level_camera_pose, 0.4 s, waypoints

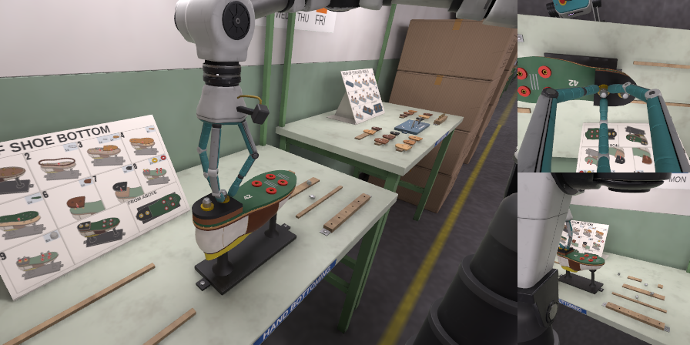R -56 273 446, 0 100 0, -93 0 -36, 18, tips 0 -16 199, 13 7 199, -14 8 199. Base. Camera 482, 2 45 89, 100 -5 0
R486568362500600500407500464018t500500500i500500500m500500500 B500500500

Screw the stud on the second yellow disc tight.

R486568361500600500409500459000t500505500i492495498m508495498
